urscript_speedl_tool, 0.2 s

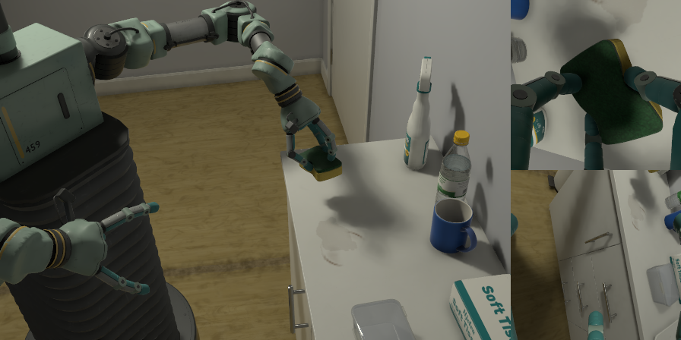R -274 734 713, 51 62 60, 84 -22 -49, 142, tips 0 -82 147, 71 41 147, -71 41 147. L 96 839 1066, 44 84 -33, -86 28 -42, 46, tips 0 38 147, 21 -12 146, -26 -18 148. Camera 966, -4 63 77, 100 7 0

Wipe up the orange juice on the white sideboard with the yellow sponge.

halt
